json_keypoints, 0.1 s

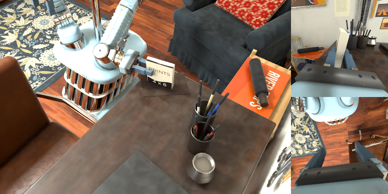R 310 36 182, 0 0 -100, 0 100 0, 94. L 262 590 104, -20 98 3, 96 20 -19, 26. Camera 903 994 849, -53 -35 -77, -59 81 4
{"right": {"points": [310.9, 35.8, 301.8, 310.4, -21.4, 181.9, 310.5, 92.6, 181.8]}, "left": {"points": [286.1, 472.8, 99.9, 284.6, 595.0, 99.2, 240.4, 585.8, 107.9]}}

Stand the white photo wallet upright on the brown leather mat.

{"right": {"points": [310.8, 35.4, 301.9, 310.5, -21.5, 181.8, 310.6, 92.5, 181.9]}, "left": {"points": [260.8, 481.0, 99.0, 254.8, 602.6, 99.9, 214.6, 593.7, 101.9]}}
